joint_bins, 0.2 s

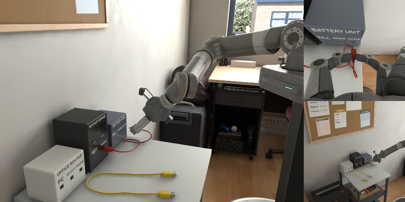R joints 73 98 69 125 56 -99 35, 612 -174 58, 57 -41 -71, -54 -84 5, 9, tips 0 -19 157, 30 127 155, 0 13 160, -30 124 157. Torso joints 752. Base. Camera 740 754 468, -19 -93 -30, -98 20 1

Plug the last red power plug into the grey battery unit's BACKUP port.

128 131 128 124 125 131 125 0 128 128 128 128 128 128 128 128 128 128 128 128 128 128 128 128
